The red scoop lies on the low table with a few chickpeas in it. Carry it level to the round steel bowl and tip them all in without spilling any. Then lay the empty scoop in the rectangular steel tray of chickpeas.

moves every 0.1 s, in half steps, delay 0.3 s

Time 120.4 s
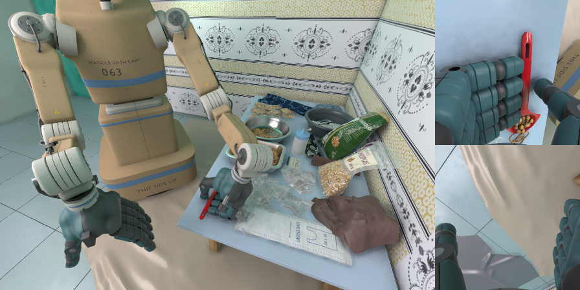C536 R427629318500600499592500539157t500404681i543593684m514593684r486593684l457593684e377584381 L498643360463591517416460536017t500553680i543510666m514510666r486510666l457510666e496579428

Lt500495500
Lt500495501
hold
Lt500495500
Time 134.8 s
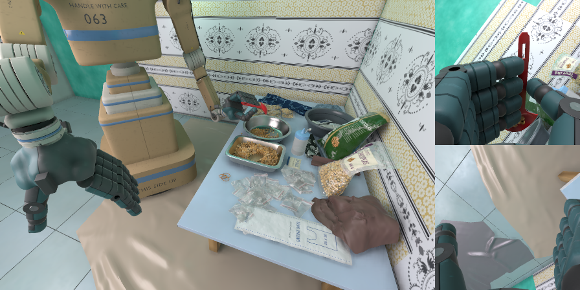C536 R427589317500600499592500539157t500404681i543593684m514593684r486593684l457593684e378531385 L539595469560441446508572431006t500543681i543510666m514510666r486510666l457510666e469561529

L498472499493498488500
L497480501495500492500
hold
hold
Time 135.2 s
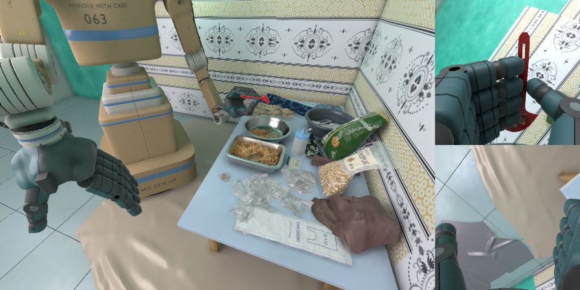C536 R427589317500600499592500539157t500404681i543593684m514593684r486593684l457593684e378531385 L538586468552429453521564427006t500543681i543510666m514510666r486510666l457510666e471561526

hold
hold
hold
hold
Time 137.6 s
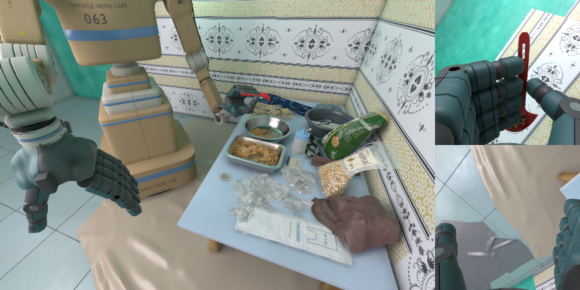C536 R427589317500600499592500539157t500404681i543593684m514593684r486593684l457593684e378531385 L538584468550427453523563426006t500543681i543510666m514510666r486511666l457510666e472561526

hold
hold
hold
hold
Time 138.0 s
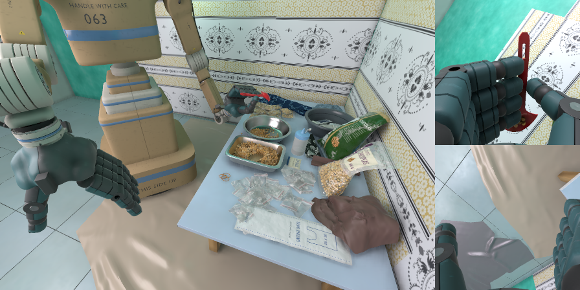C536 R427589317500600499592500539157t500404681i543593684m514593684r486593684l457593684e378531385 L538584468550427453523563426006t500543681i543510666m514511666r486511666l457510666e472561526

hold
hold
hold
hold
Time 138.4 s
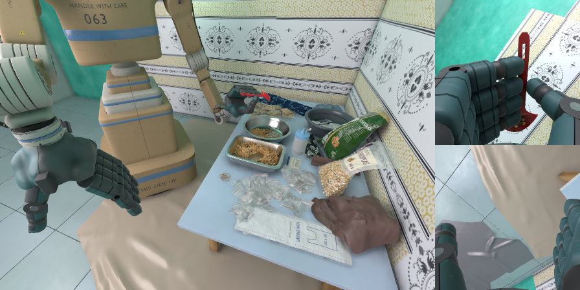C536 R427589317500600499592500539157t500404681i543593684m514593684r486593684l457593684e378531385 L538584468550427453523563426006t500543681i543510666m514511666r486511666l457510666e472561526

hold
hold
hold
hold
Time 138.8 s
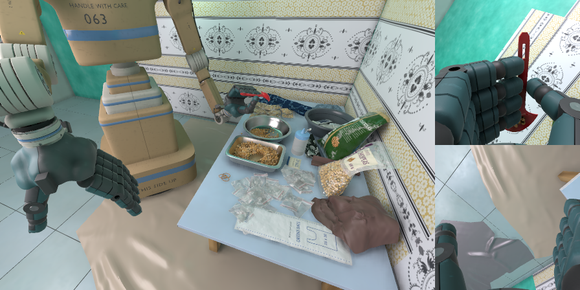C536 R427589317500600499592500539157t500404681i543593684m514593684r486593684l457593684e378531385 L538584468550427453523563426006t500543681i543510666m514511666r486511666l457510666e472561526

hold
hold
hold
hold
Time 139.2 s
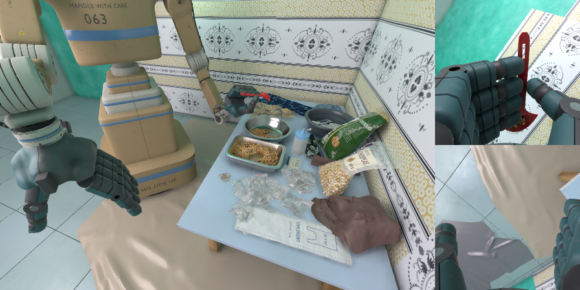C536 R427589317500600499592500539157t500404681i543593684m514593684r486593684l457593684e378531385 L538584468550427453523563426006t500543681i543510666m514510666r486510666l457510666e472561526

hold
hold
hold
hold
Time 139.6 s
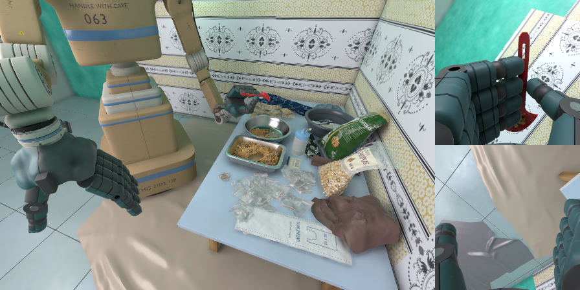C536 R427589317500600499592500539157t500404681i543593684m514593684r486593684l457593684e378531385 L538584468550427453523563426006t500543681i543510666m514511666r486511666l457510666e472561526

hold
hold
hold
hold
hold
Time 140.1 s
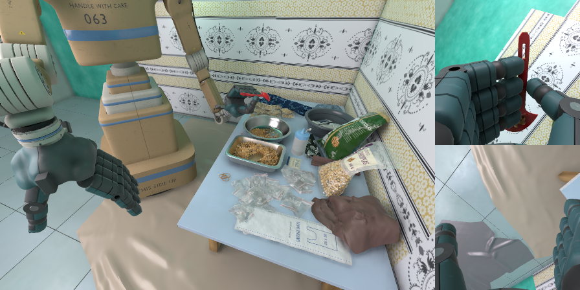C536 R427589317500600499592500539157t500404681i543593684m514593684r486593684l457593684e378531385 L538584468550427453523563426006t500543681i543510666m514510666r486510666l457510666e472561526

hold
hold
hold
hold
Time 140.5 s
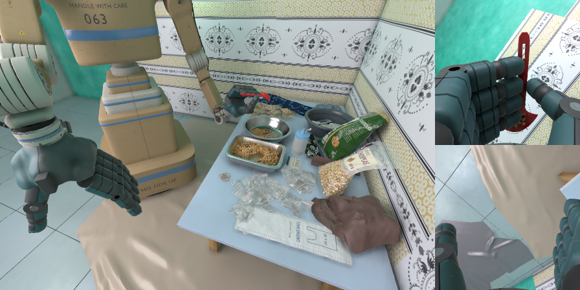C536 R427589317500600499592500539157t500404681i543593684m514593684r486593684l457593684e378531385 L538584468550427453523563426006t500543681i543510666m514510666r486510666l457510666e472561526

hold
hold
hold
hold
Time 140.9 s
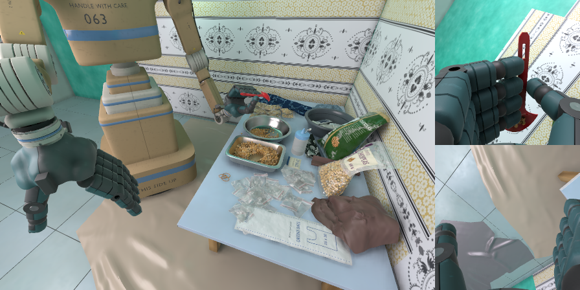C536 R427589317500600499592500539157t500404681i543593684m514593684r486593684l457593684e378531385 L538584468550427453523563426006t500543681i543510666m514511666r486511666l457510666e472561526

hold
hold
hold
hold
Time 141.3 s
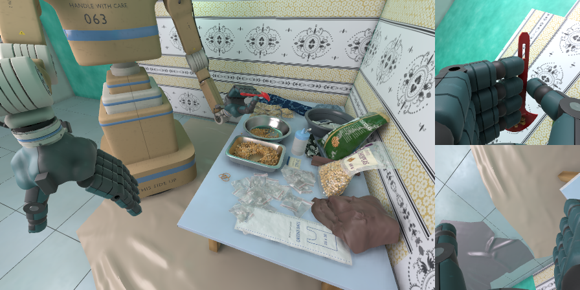C536 R427589317500600499592500539157t500404681i543593684m514593684r486593684l457593684e378531385 L538584468550427453523563426006t500543681i543510666m514511666r486511666l457510666e472561526

hold
hold
hold
hold
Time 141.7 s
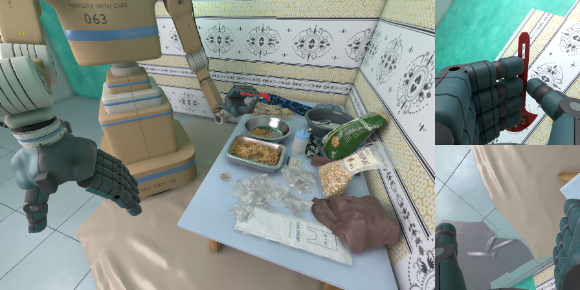C536 R427589317500600499592500539157t500404681i543593684m514593684r486593684l457593684e378531385 L538584468550427453523563426006t500543681i543510666m514511666r486511666l457510666e472561526

hold
hold
hold
hold
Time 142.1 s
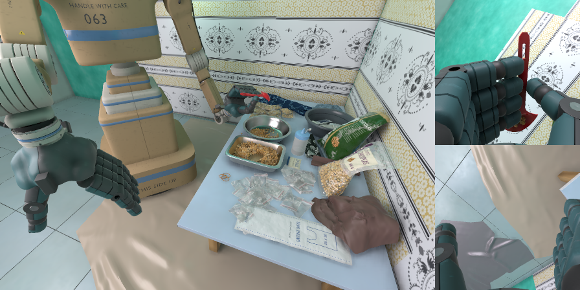C536 R427589317500600499592500539157t500404681i543593684m514593684r486593684l457593684e378531385 L538584468550427453523563426006t500543681i543510666m514510666r486510666l457510666e472561526

hold
hold
hold
hold
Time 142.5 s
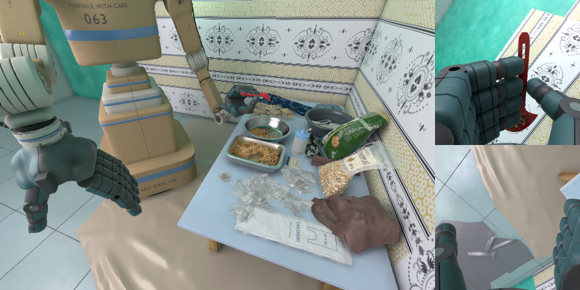C536 R427589317500600499592500539157t500404681i543593684m514593684r486593684l457593684e378531385 L538584468550427453523563426006t500543681i543510666m514511666r486511666l457510666e472561526

hold
hold
hold
hold
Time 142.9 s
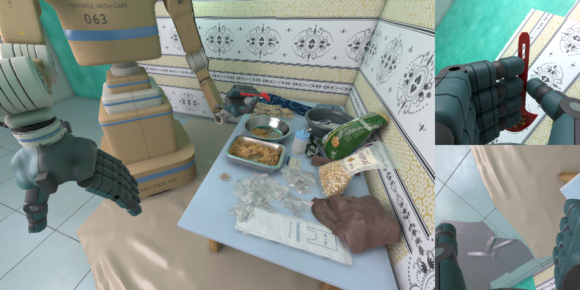C536 R427589317500600499592500539157t500404681i543593684m514593684r486593684l457593684e378531385 L538584468550427453523563426006t500543681i543510666m514510666r486511666l457510666e472561526

hold
hold
hold
hold
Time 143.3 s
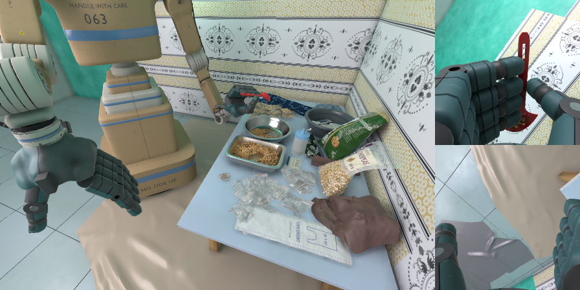C536 R427589317500600499592500539157t500404681i543593684m514593684r486593684l457593684e378531385 L538584468550427453523563426006t500543681i543510666m514510666r486510666l457510666e472561526

hold
hold
hold
hold
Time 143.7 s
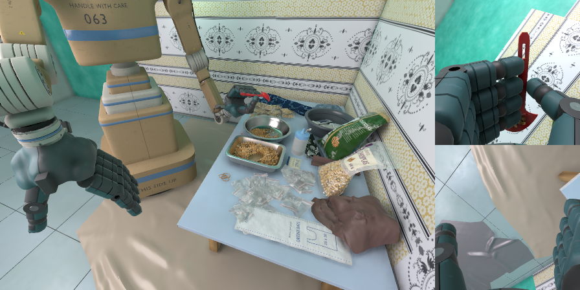C536 R427589317500600499592500539157t500404681i543593684m514593684r486593684l457593684e378531385 L538584468550427453523563426006t500543681i543510666m514510666r486510666l457510666e472561526

hold
hold
hold
hold
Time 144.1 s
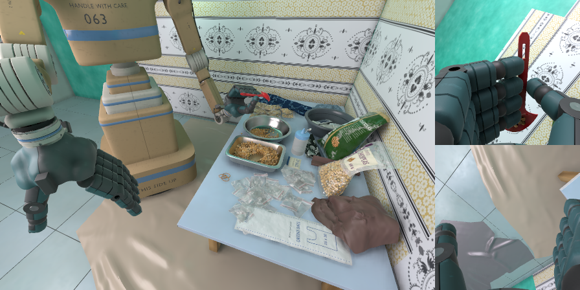C536 R427589317500600499592500539157t500404681i543593684m514593684r486593684l457593684e378531385 L538584468550427453523563426006t500543681i543510666m514511666r486511666l457510666e472561526

hold
hold
hold
hold
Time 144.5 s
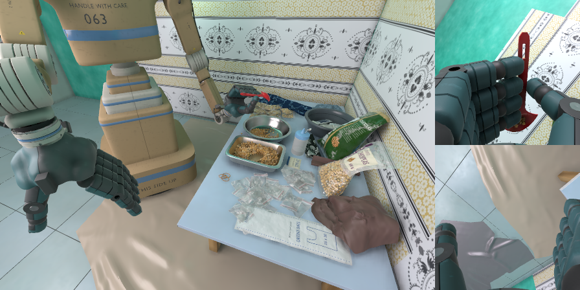C536 R427589317500600499592500539157t500404681i543593684m514593684r486593684l457593684e378531385 L538584468550427453523563426006t500543681i543510666m514510666r486510666l457510666e472561526

hold
hold
hold
hold
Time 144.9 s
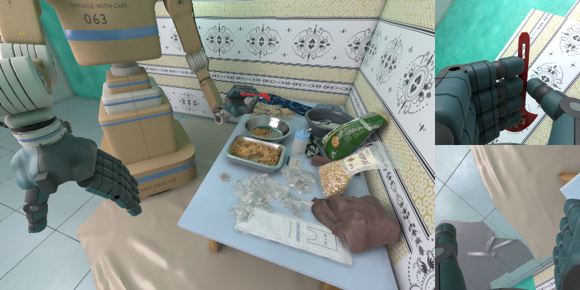C536 R427589317500600499592500539157t500404681i543593684m514593684r486593684l457593684e378531385 L538584468550427453523563426006t500543681i543510666m514511666r486511666l457510666e472561526

hold
hold
hold
hold
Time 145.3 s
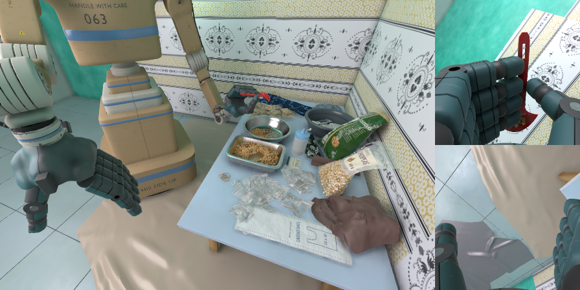C536 R427589317500600499592500539157t500404681i543593684m514593684r486593684l457593684e378531385 L538584468550427453523563426006t500543681i543510666m514510666r486511666l457510666e472561526

hold
hold
hold
hold
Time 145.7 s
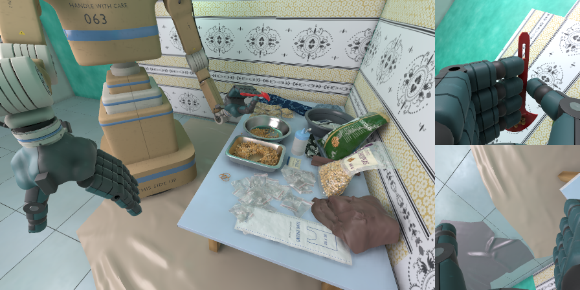C536 R427589317500600499592500539157t500404681i543593684m514593684r486593684l457593684e378531385 L538584468550427453523563426006t500543681i543510666m514511666r486511666l457510666e472561526

hold
hold
hold
hold
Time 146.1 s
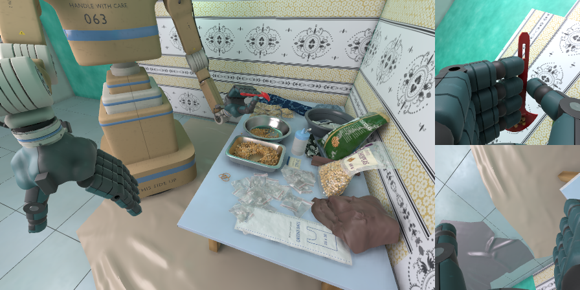C536 R427589317500600499592500539157t500404681i543593684m514593684r486593684l457593684e378531385 L538584468550427453523563426006t500543681i543510666m514510666r486510666l457510666e472561526

hold
hold
hold
hold
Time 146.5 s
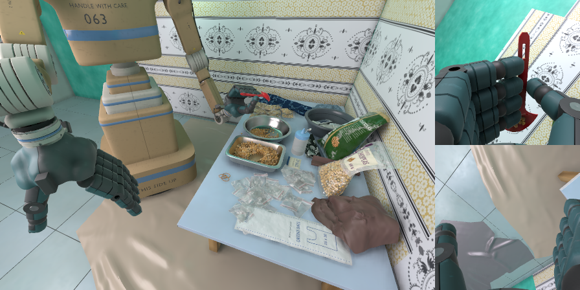C536 R427589317500600499592500539157t500404681i543593684m514593684r486593684l457593684e378531385 L538584468550427453523563426006t500543681i543510666m514510666r486511666l457510666e472561526

hold
hold
hold
hold
